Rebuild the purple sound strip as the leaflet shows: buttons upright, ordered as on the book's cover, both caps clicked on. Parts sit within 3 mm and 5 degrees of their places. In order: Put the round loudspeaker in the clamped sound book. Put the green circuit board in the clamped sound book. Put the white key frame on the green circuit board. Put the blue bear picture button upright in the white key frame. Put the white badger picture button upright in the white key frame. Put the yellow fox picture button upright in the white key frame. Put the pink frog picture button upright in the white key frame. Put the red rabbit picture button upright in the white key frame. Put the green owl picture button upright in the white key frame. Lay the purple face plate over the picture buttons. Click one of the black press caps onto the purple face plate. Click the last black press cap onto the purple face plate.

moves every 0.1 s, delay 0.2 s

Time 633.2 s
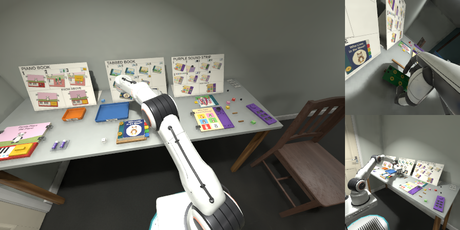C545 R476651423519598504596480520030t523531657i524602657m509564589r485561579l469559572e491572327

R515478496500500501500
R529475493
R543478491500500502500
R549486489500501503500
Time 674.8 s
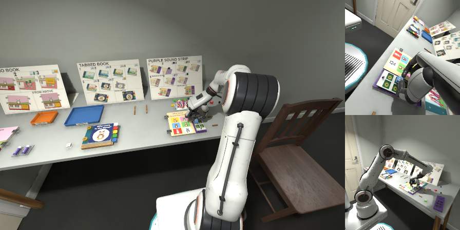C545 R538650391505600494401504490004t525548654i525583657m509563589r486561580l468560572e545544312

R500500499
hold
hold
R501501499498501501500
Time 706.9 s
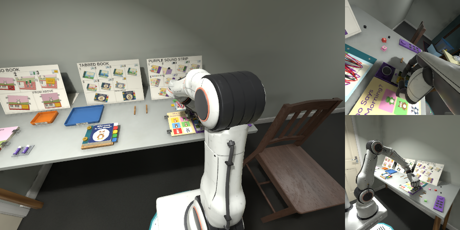C545 R538652397500600506600499509004t524548655i526583657m509564589r486560580l469559572e526537298

hold
Rt501504498i500496498
Rt500501500i500499500
Rt500499500i500501500
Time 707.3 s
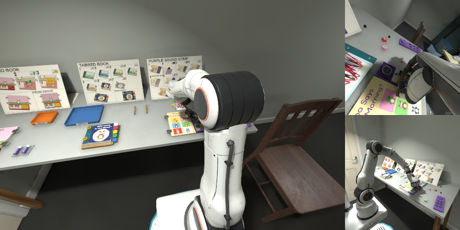C545 R538652397500600506600499509004t524548655i526583657m509564589r486560580l469559572e526537298

Rt500498500i500502500
Rt500497500i500503500
Rt500499500i499503500m500498506r500498506l500499502
Rt500500499i499502499m500497510r500498505l501497508
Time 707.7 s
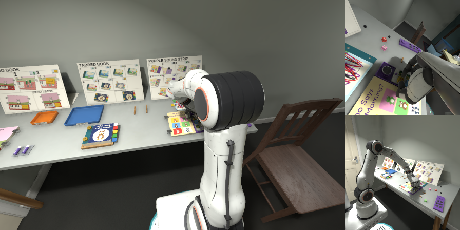C545 R538652397500600506600499509006t524547655i526584657m509564589r486560580l469559572e526537298

Rm500498511r500496506l501498505
Rm499500509r500499508l501498508
Rm499502505l501499506
Rm500501503
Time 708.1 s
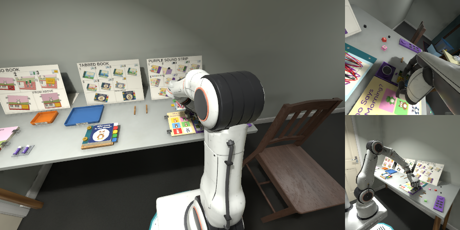C545 R538652397500600506600499509007t524546655i525587657m509561600r486557586l469557578e526537298

Ri500499500m500500502r500500502
Rm500500502r500500502
R501493500t500498500i500502500l500500501
R503481502
R509475513500501500500t500498500
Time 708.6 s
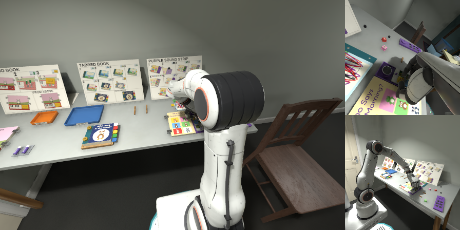C545 R538652397500600506600499509007t524546654i525587657m509561605r486557593l470556584e526537298

R519477529499503500500
R527486540498504500500
R529493545498504500500
R528500543498504500500
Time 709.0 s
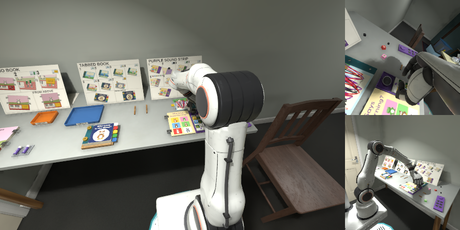C545 R543643406500600505600499506010t524544654i525589657m509562605r486557594l470556585e527538300

R528504542499504500500
R525510537500504500500
R522517533500503500500
R516521524500502500500
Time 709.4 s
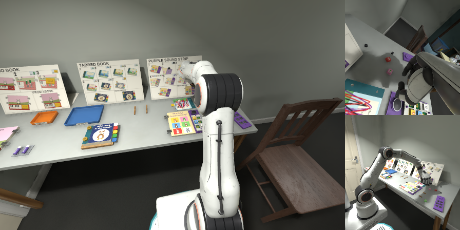C545 R555643424500600501600500500010t524544654i525589657m509562605r486557594l470556585e529548317

R508520513
R503514504502501499500
hold
hold
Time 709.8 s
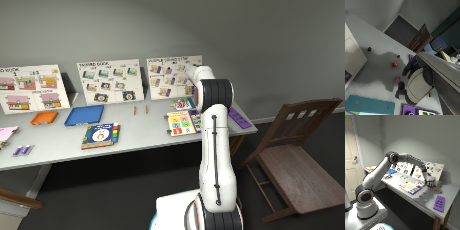C545 R561652433499600500600501497010t524544654i525589657m509562605r486558594l470556585e532558329

hold
R504501500
R507502500500499500500
R506504499
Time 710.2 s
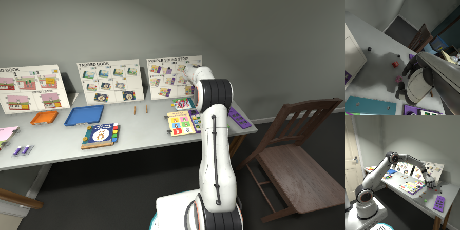C545 R561653433500600501600500497010t524544654i525589657m509562605r486557594l470556585e532558329

R502505499
R500506500500500500500
R500506499
R500503499
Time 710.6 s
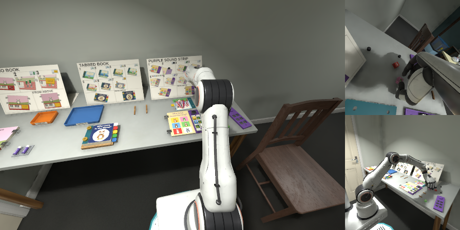C545 R563655433500600501600500498010t524544654i525589657m509562605r486558594l470556585e532558330

hold
hold
Rt500506500i500495500
hold
Ri500495500
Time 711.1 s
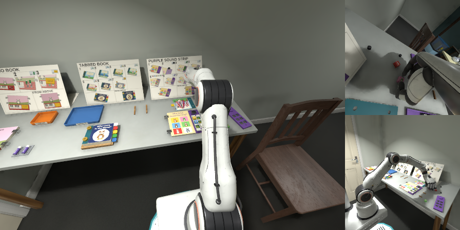C545 R563656433500600500600500498010t524544654i525589657m509562605r486558594l470556585e532559330

Rt500502500i501494499
Rt500499500i500498499
Rt501502498i501496497m500500497r500500497l501500497
R500500499t501506496i501494496m500499495r500500496l501501496
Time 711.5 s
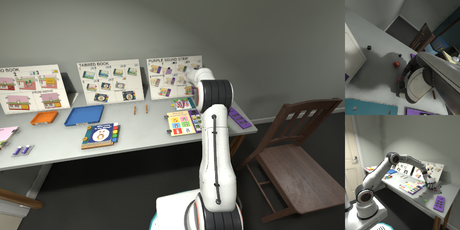C545 R563656433500600500600500498003t524549655i525585657m509562605r486558594l470556585e532559330

Rr500500496
Rt501508497i501493498m500500495r499500496l501501496
Rm500500495r499500496
Rm500500496r500500496l500501497
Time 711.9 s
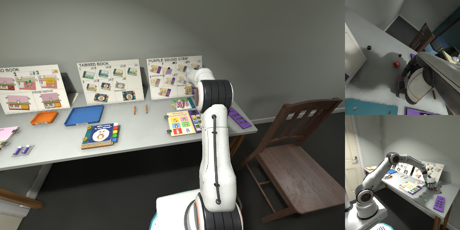C545 R563656433500600500600500498003t525548654i525584656m509561601r486557590l470556581e532559330

Rm500500496r500501496l500501497
Rm500500496r500501496l500501497
R500495499500499500500m500500496r500501496l500501497
R500485499500496500500m500501497r500501496l500501497
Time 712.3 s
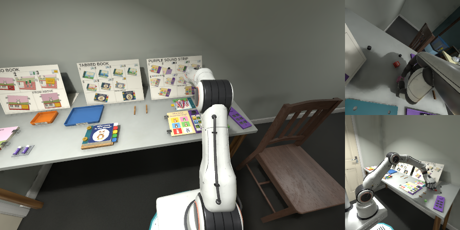C545 R563656433500600500600500498003t525548655i525583657m509561595r486558585l470558577e532559330

R499476496500490500500
R497473492500482500500i501493496m500502498r499502498l500501498
R494476487500477500500
R492481484500475500500
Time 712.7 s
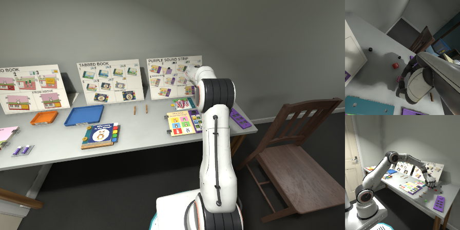C545 R563651432500600500600500505003t525548655i525584657m509562591r486559581l469559573e532556327

R491487483501475500500
R491491483501476501500
R492493482500476501500
R492495482500475500500
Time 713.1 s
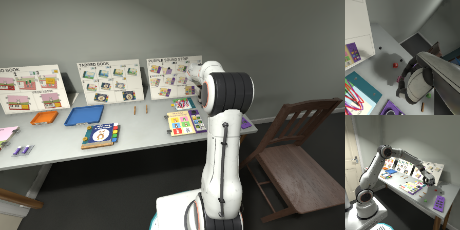C545 R559643427501600500592499540004t525548655i525584657m509564590r485560580l469560572e533544312

R492497482501476500500
R492498483501476501500
R493498484500478501500
R494498486500481501500
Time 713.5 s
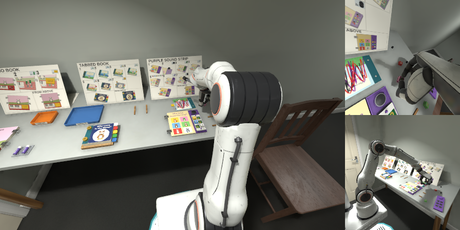C545 R556641420501600500571499571004t525548655i525584657m509564590r485560580l469560572e534537298

R494499487500483501500
R495499489500485501500
R496499490500487501500
R496500491500488501500
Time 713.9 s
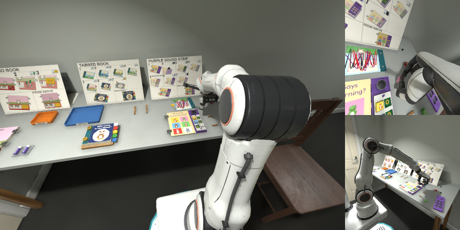C545 R552641414501600500546499589004t525548655i525584657m509564590r485560580l469560572e535534288

R496500491500489501500
R496500492500490501500
R497500492500491501500
R497501493500491501500
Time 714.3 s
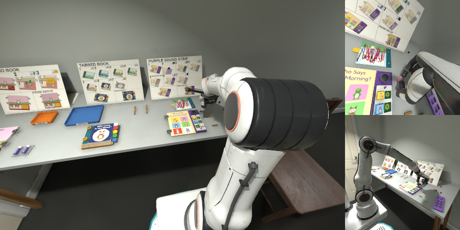C545 R550641410501600500529499596004t525548655i525584657m509564590r485560580l469560572e536533284

R496501492500491501500
R497501492500491500500
R497501492500492500500
R497501492500492501500
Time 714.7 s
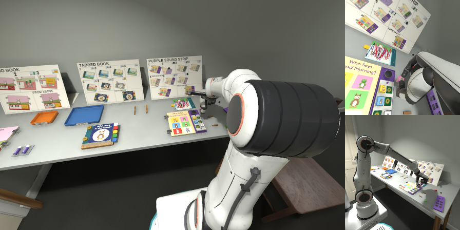C545 R549642407500600500515500599004t525548655i525584657m509564590r485560580l469560572e536532281

R496502492500491501500
R496502492500491500500
R496504492500491500500
R496505491499491501500
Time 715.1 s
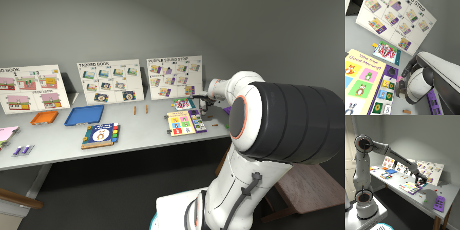C545 R548643404500600501504499600004t525548655i525584657m509564590r485560580l469560572e536532279

R497508492499492501500
R497510494500492500500
R499509497500494500500
R500504499
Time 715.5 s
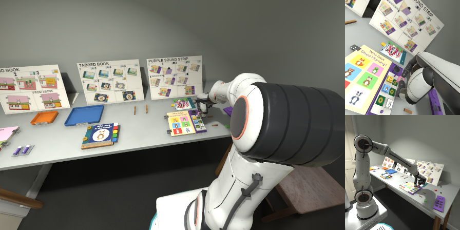C545 R546645400500600500490500599004t525548655i525584657m509564590r485560580l469560572e536532279

hold
R500499499
hold
R500501499500500502500
